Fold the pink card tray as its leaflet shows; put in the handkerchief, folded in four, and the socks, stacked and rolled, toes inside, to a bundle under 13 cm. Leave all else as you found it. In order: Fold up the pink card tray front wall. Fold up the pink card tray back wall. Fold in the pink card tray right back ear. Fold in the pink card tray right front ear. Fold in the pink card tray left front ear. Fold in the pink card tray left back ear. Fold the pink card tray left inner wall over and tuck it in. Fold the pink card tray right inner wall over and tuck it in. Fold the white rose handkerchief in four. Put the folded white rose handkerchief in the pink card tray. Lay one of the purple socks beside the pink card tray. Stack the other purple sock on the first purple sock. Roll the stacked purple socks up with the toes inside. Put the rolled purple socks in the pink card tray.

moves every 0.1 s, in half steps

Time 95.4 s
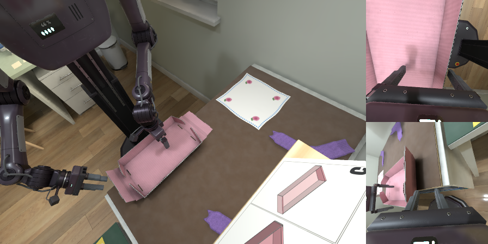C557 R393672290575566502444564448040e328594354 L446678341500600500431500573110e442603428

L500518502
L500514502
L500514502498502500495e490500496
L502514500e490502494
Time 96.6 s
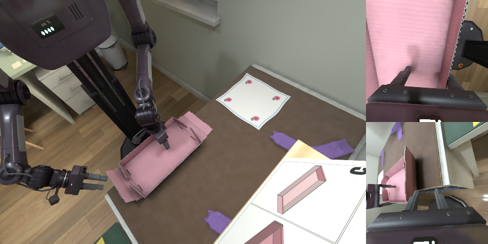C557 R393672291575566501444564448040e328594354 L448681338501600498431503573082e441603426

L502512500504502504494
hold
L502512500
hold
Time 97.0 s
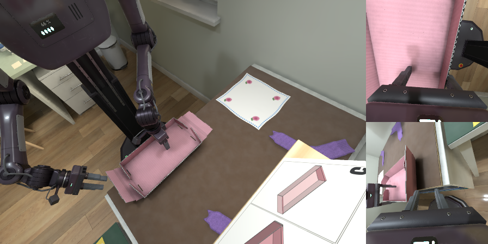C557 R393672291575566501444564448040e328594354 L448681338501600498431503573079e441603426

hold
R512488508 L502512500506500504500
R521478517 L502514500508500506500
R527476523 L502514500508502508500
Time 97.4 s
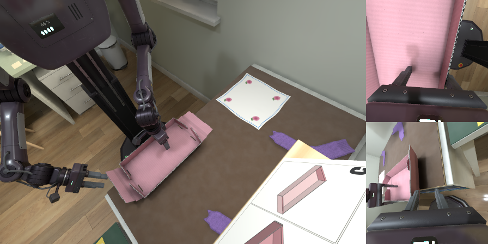C557 R395670293575566501444564448040e329594357 L448680338501600499431502572079e441603425

R531476527 L502516500508502508500
R535480531
R537488531
R537496531
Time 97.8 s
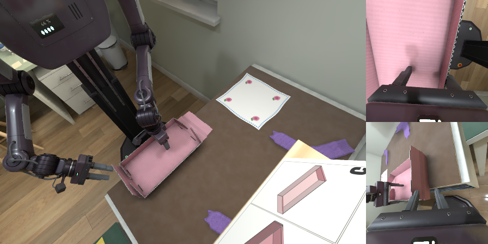C557 R402665300575567501444564448040e331593364 L448680338501600499431501573079e441603425

R535502529
R527506521
R520508515
R516510511
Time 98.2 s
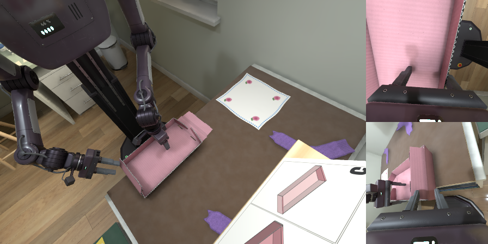C557 R407666304575567501444564448039e333592368 L448680338501600499431501573079e441603425

R516510511
R518508513
R521506517
hold
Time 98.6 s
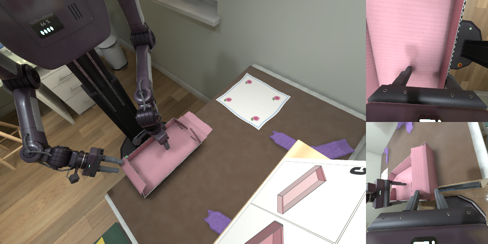C557 R409668307575566501444564448039e335592369 L448680338501600499431501573079e441603425

R512502506
hold
hold
R506506502498494512500
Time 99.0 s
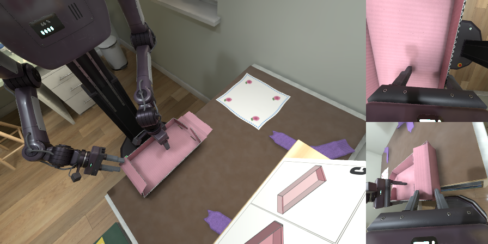C557 R410668308575566501444564448040e335592370 L448680338501600499431501573079e441603425

R508508502495488526500e506504498
R508508502495488530500
R508508502495490530500
R508508502495490532500
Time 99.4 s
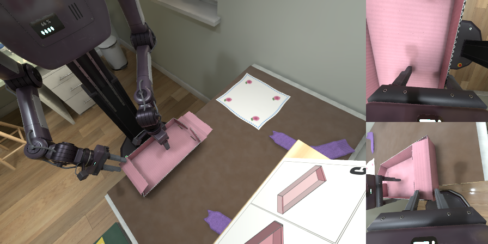C557 R411669308560580504437550440040e336592369 L448680338501600499431501573079e441603424

R508510502495490532500
R506510502495492532500
R506510502495494530500
R504508500497496518500
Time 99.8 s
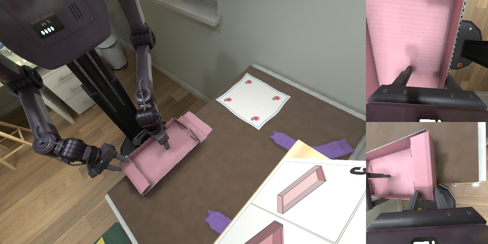C557 R412670308539592503431531435040e336593367 L448680338501600499431501573079e441603425

R504506500500498506500
hold
hold
R504508500500498514497
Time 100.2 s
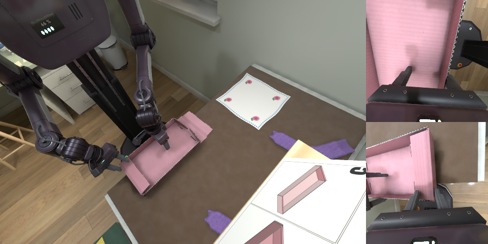C557 R412670308536593503431530434040e336594367 L448680338501600499431501573079e441603424

R504512500497496528496
R504514500497496532500
R504514500497496532500
R504514498495498532500
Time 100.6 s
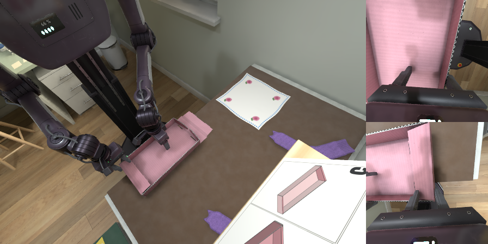C557 R412671309514599502428511432039e335597357 L448680338501600499431501573079e441603424

R502516498497498528493
R502516498499498518500
R502518498500500506493
R502520498
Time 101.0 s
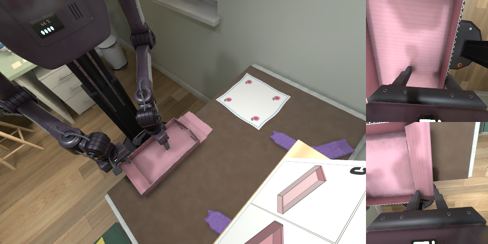C557 R412672308499600500427499432035e335599348 L448680338500600499431501573079e441603424

R500524498500500498491
R500528496
R498530496
R498532494
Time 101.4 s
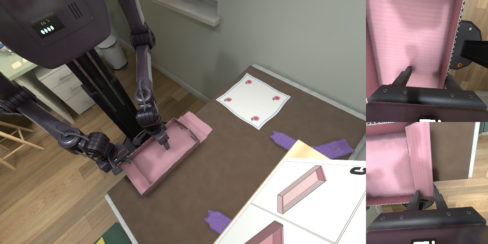C557 R412672308501600499427500432035e335598348 L448680338500600499431501573079e441603424

R496534494
R496536492
R494538492
R494538492500500504500
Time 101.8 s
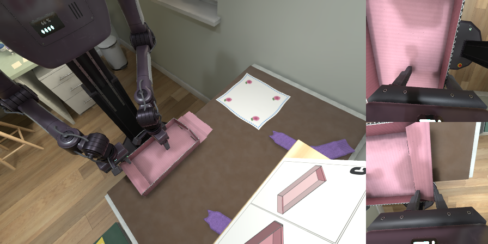C557 R412672308502600500427501431034e336599349 L448680338500600499431501573079e441603424

R492540490
R492540490500500504480 L502516502
R490540490
R490540488498500504500
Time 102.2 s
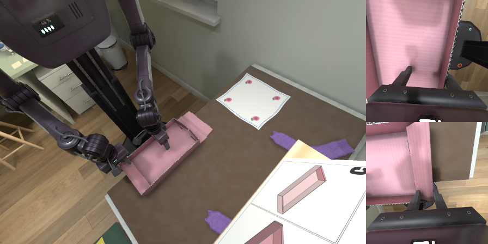C557 R412673308502600501427502431033e336599350 L448680337500600499431501573079e441603424

R488542488
hold
hold
hold
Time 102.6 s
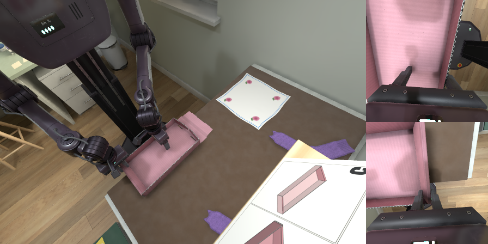C557 R410676306500600500427500432016e335599348 L448680337500600499431500573079e441604424

hold
hold
hold
hold
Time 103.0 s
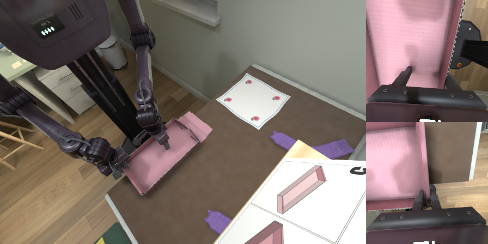C557 R410677306500600500427500431016e335599347 L448680337500600500431500573079e441603424

R502506500500500500492
R500506498500500500492
R500506498500500500492
hold
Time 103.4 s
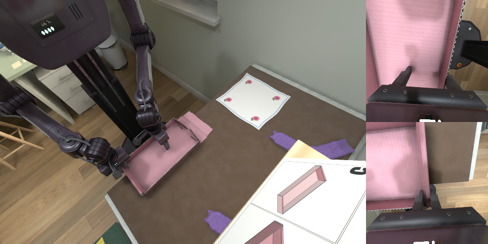C557 R410677306500600500427500431016e334599347 L448680337500600500431500573079e441603424

hold
R500506498500500502493
R500506498500500502493
R500506498500500502493
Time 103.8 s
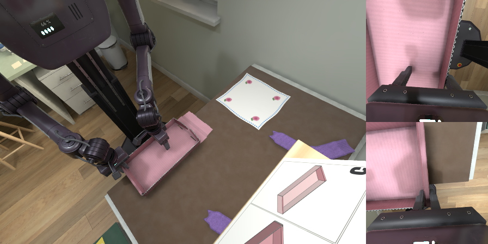C557 R410677306501600500427501431013e335599348 L448680337500600500431500573079e441603424

hold
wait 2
R500504500
R500502500
R500500500
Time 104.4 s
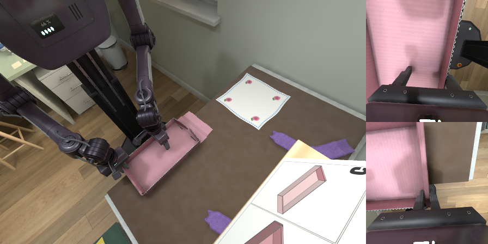C557 R410677306501600500427501431013e335599348 L448680337500600500431500573079e441603424

R500498500
R500496500
R502496500500500502494
R504496502500500500495
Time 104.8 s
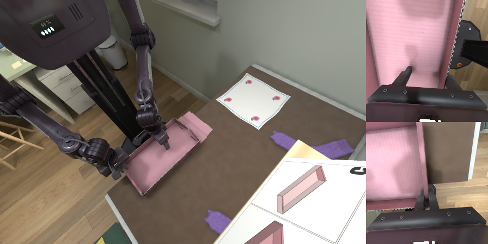C557 R409677306500600500427500431010e335599347 L448680337500600500431500573079e441603425

R504496502500500500495
R504496502500500500495
hold
R504496502
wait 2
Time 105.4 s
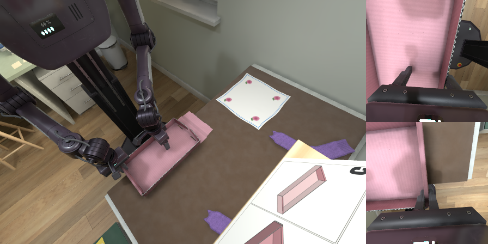C557 R409677306500600500427500432009e334598347 L448680337500600500431500573079e441603425

R504498502500500500504
R502500502
R502504502
R502506502
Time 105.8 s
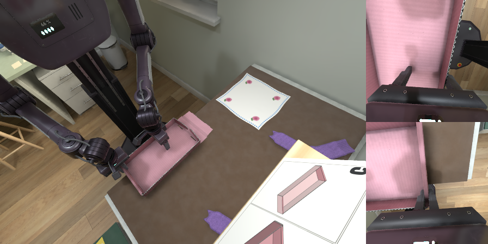C557 R409677306500600499427499432009e334598347 L448680337500600500431500573079e441603424

R502510502
R502514502
R502516502
R502518502
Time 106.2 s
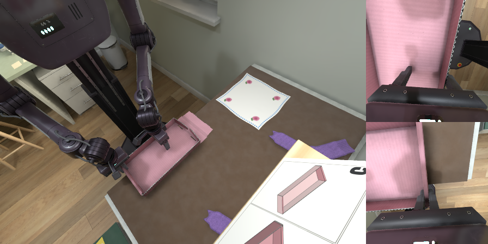C557 R409677306500600499427499432009e334598346 L448680337500600500431500573079e441603424

R502520502
R502522502
R502522502502500500504
hold
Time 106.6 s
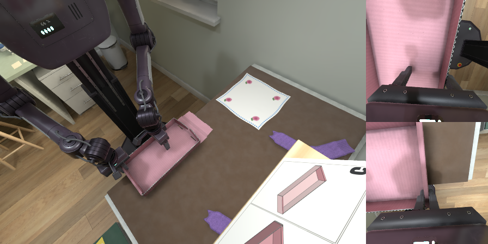C557 R409678306500600499427499431010e334599346 L448680337500600500431500573079e441603424

R502518502
hold
hold
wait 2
R502512502502500500515
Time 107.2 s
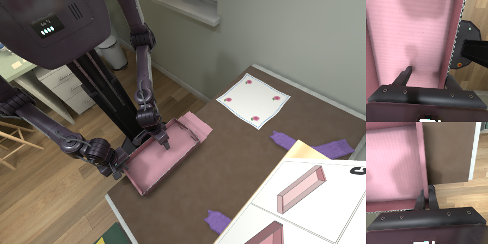C557 R409678306500600499427499432009e334599346 L448680337500600500431500573079e441603424

R502508502
R502504502
R502502502
R502500502
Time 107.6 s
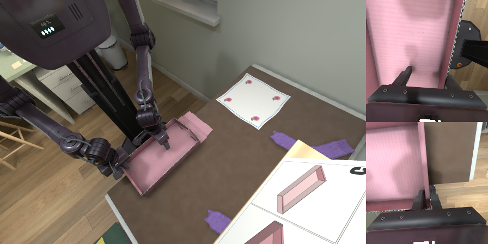C557 R410678306500600500427500431024e334599346 L448680337500600500431500573079e441603424

hold
hold
R500500498
hold
hold
